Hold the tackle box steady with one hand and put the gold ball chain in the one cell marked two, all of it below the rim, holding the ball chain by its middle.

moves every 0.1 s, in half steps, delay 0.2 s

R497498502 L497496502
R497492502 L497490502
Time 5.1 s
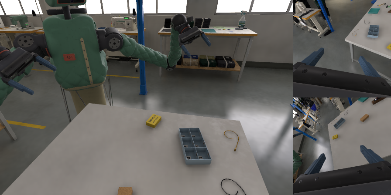C533 R407559383582556491466534412110e283624386 L570559464543556429411539477110e548620588

R498478501e504484499 L498476501e503478500
R497460500e503466500 L497460500e503460500
R496448501e503454500 L496448501e504448499
R497448502e505454496 L497446502e506448498
R498448501e508454497 L498446501e506448498
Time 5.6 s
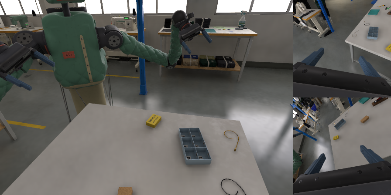C533 R407553383582557491466534412110e283620385 L570553464543556429411539477110e548616588

R498460501e501464504 L498458501e498456501
R497476500e499478508 L497474502e495472504
hold
R497498502
hold
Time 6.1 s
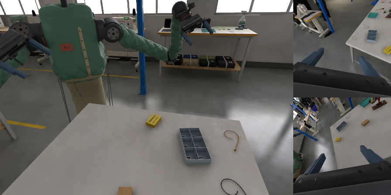C533 R407544383582557491466534412110e283609386 L570544464543556429411539477110e548605588

hold
R498498501 L497496500
R506500498 L498500494
R517506492498498501500 L500506487500500503500
R539514485497496502500 L503516472501498504500
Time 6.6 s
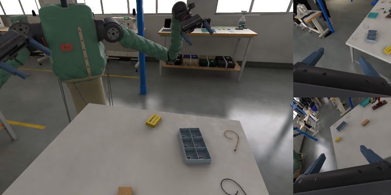C533 R408544383582557491466534412110e284610385 L570544463543556429411539477110e548605588

R557522475495494504500 L506526459501496507500
R573530470492492503500 L507532448502496509500
R582534465491492505500 L508536443503498510500
R585534466492492506500 L508536440503498510500
R585534466492490506493 L508538440502496512493
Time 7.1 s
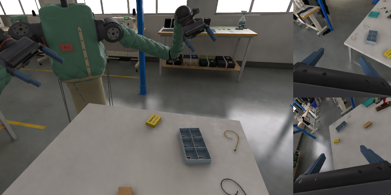C533 R422550376581559493470530409110e292611383 L572551453541559431409533475110e551602586

R588534466491490505500 L509538437502496512500
R589536465492492503481e575506492 L509538437502496512481
R587536464492492503500e575504492 L508538440500496510500e528444480
R588536463491492505486e575500492 L510538439500496510485
R588534463491492505500 L509538437502498512500
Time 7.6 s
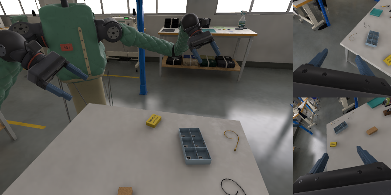C533 R446560367578563496477522405090e310611379 L575562436537565434407524472087e558591582

R587534464491492505487 L507536438502498512485
R576528467492492503500 L508532445500498510500
R566526471492494503500 L507526454500498510500e526430474
R563524473492494503486 L505526458502498509485e522450467
R561522474494494505500 L506524459501496507500e509522447
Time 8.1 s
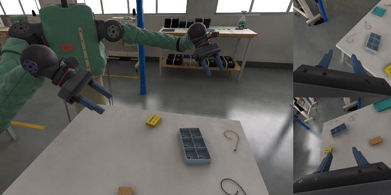C533 R469570357575566497484515402063e327609377 L578573420532570436406516470057e565576576

R563524473495494504500 L506528457501498507500e497582428
R570526470494492502486 L506532449502498509485e493588421
R578532466492492503500 L508536445500498510500e492572419
R585534466491492505493 L508538440500496510493e490570416
R585536468491492505500 L508540443501496507500
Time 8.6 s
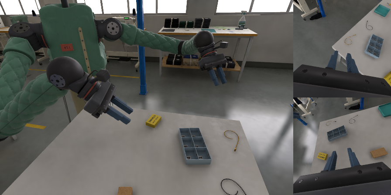C533 R487578350572569499490509401035e341606376 L581582408528573438406508468027e567580564

R583538470492492503500 L508544445501498507500
R582544471492494503500 L510546446501498507500
R577546475494496502500 L511546450501498504500
R572552481495496504500 L511546456500498503500
R558550490e567500523 L508540465
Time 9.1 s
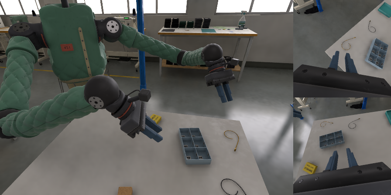C533 R510589341569572499497502400028e360600376 L584595392523576439406501466020e565594546

R542540495497500500500 L506532475
R527530499 L503522482500500500500
R517518499 L501512489
R507508499 L501504494
R500502500 L499500498
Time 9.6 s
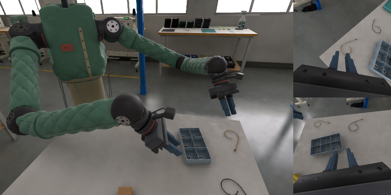C533 R524601338568573499499500400028e372600380 L586605384523576440406500465020e562600537

hold
hold
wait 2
L497494502
R495492504 L495492504
hold
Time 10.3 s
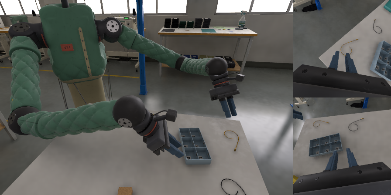C533 R524602338568573499498500400028e373600381 L587606383523576440406500465020e562601537

hold
R497496500
hold
hold
R501500502 L499498498
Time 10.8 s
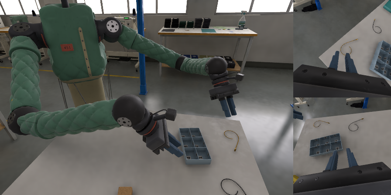C533 R524602338568573499498500400028e373600381 L586605384523576440406501465020e562601537

R507506502 L501504492
R518516503500498500500 L506514482500498500500
R529528505 L510524474
R537534504 L513532472
R538536503 L513536472500498500500
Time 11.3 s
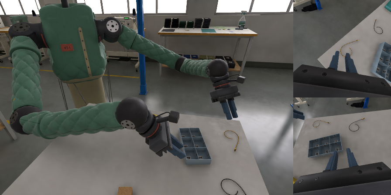C533 R527605339568573500499500400028e375600381 L588608381523576440407500464020e561602535

R534530504 L510532474
R525526503 L506526482
R517516502 L501518489
R510508503 L499510493
R503502500 L500502497
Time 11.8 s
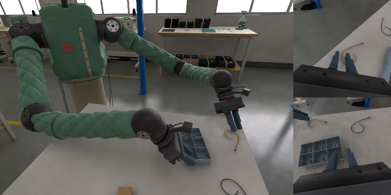C533 R536614339568573500499500400028e383600385 L591617374523577440407500464020e559606528

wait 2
R497496502500500500472
L498496501
L498498501
L498500501
L497502502
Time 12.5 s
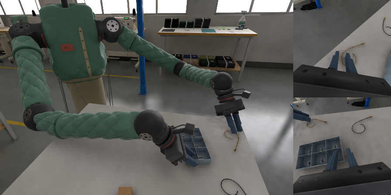C533 R537615339568573500499500400028e384600386 L591619373524577440407500464020e558607527

hold
L497500500
L497500500
L498500501
L498496501
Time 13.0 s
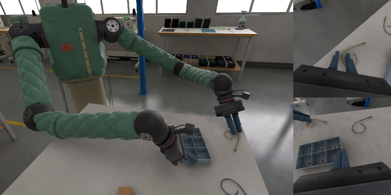C533 R537615339568573500499500400000e384600386 L591620373524577440407500464020e558607527

hold
hold
R497496502
hold
hold
L497496502500500500486
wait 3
L498496501500500500497
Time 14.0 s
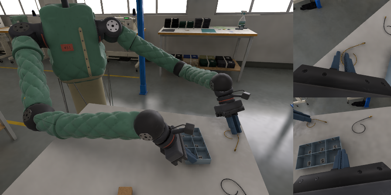C533 R537615339568573500499500400000e384600386 L591620373523577440407500464004e558607527

hold
L498498501500500500506
hold
hold
hold
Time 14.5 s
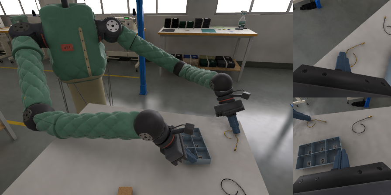C533 R537615339568573500499500400000e384600386 L591620373523576440407500464003e558607528

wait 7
L498492501
L498486501
L496472501
L496456501
L492434499
L488420497500502500500
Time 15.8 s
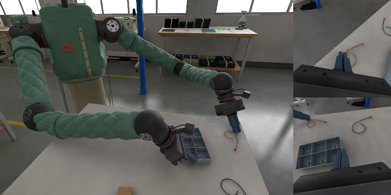C533 R537615339568573500499500400000e384600386 L591618373523577440407500464003e558607527

L478408495500506500500
L467410491500508500500
L451410483500512500500
L437420479502514499500
L423432474502518499500
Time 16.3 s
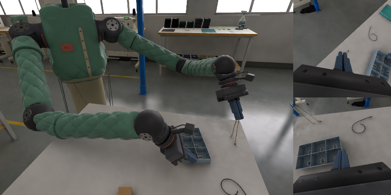C533 R537615339568573500499500400000e384600386 L587598372521576439406500467003e561600523

L412452470500520500500e486506444
L405472468500522500500
L404486466501524502500
L412492470501522502500
L422496473500518500500
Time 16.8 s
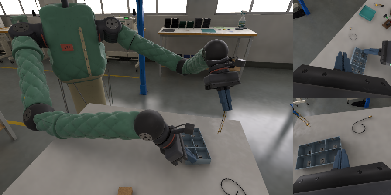C533 R537615339568573500499500400000e384600386 L567584364512577437402501482003e560598511

L438496480500514500500
L450496486500512500500
L467496491500508500500
L479496493500506500500
L488496497
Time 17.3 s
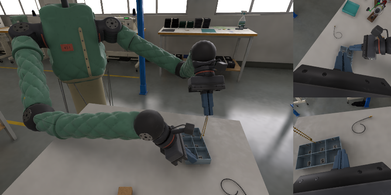C533 R537615339568573500499500400000e384600386 L549583358502577437400501498003e557600503

L492496499
hold
hold
hold
hold
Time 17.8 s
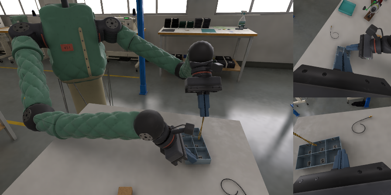C533 R537615339568573500499500400000e384600386 L546583357500577437400500501003e557600502

hold
L497502502
L497508502
L498516501
L498526501e489520499
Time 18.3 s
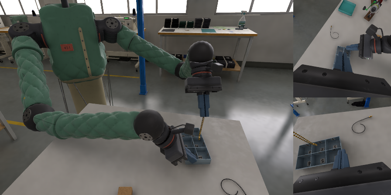C533 R537615339568573500499500400000e384600386 L546584357500577437400500501003e557600502

L498534501e487526500
L496540501
L498542501
L498542501
L498544501
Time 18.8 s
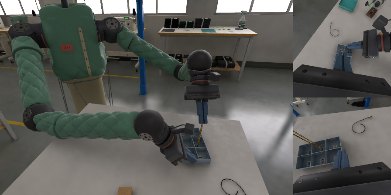C533 R537615339568573500499500400000e384600386 L546592357500578437400500501003e555604504

L497542502
L497542502
L498542501
L497538500
L497536502
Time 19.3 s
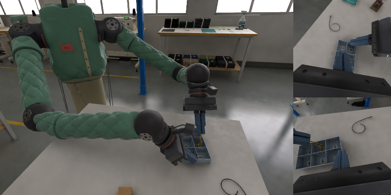C533 R537615339568573500499500400000e384600386 L546604357500577437400500501003e554608508

L497528502
L498522501
L497514500
L498508501
hold
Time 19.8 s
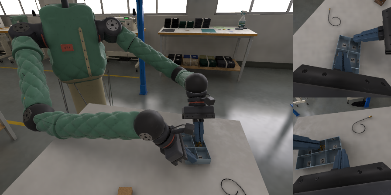C533 R537615339568573500499500400000e384600386 L546614357500577437400500501003e552612511

L498496501
hold
hold
hold
hold
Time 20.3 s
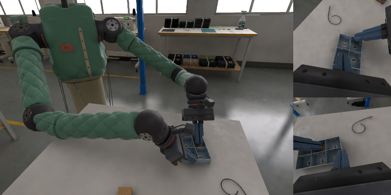C533 R537615339568573500499500400000e384600386 L546615357500577437400500501003e552612511

hold
hold
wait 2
L497496502500500500506
hold
hold
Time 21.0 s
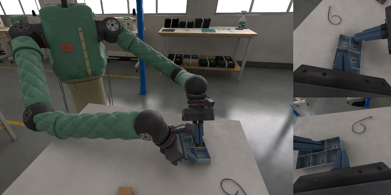C533 R537615339568573500499500400000e384600386 L546615357500577437400500501003e552612511

hold
hold
L498490504
R498496501500500500528 L498482507
L497468515
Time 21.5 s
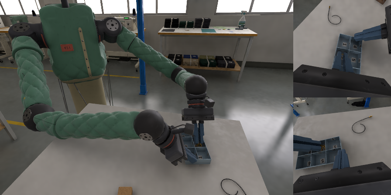C533 R537615339568573500499500400000e384600386 L546615357500578437400500501007e552612511

L497454522500500500513
L498442530
L497434535500500500524
L498430540e512482508
L497430541500500500513e512482508
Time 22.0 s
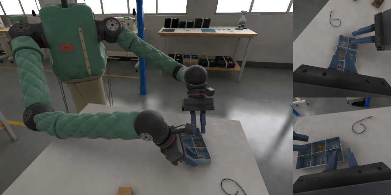C533 R537615339568573500499500400028e384600386 L546605362500577437400500500030e555608514

R491490502 L497434538e512480508
R486482501 L497432538500500500512e512478506
R472468500 L499440534
R460454501 L498450527500500500513
R452436500 L497464518
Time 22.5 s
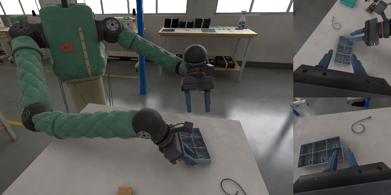C533 R536613339568573500499500400028e383600386 L546588372500577437400500500057e560602518

R448426503500500500514 L496478514
R450422501 L498488507
R452424500500500500528
R458432502e487484487 L498496501
R464444503500498500514
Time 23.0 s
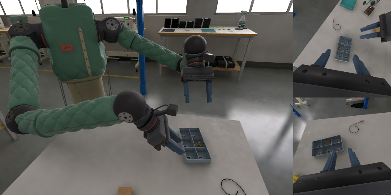C533 R524597339568573499499500400047e373597380 L546582376500577437400500500070e562599520

R477460503
R484472500
R490486500
R494492502
R497496502
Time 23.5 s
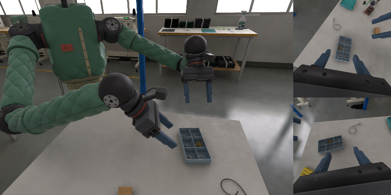C533 R517586339568573499499500400070e368594376 L546582376500577437400500500070e562599520

hold
hold
hold
hold
hold
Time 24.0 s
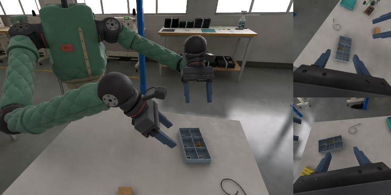C533 R517586339568573500500500400070e368594376 L546582376500577437400500500070e562599520

hold
hold
hold
hold
hold
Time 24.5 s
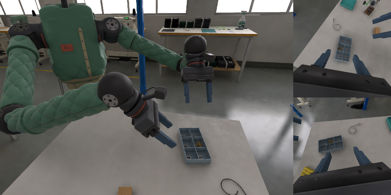C533 R517586339568573500500500400070e368594376 L546582376500577437400500500070e562599520

done
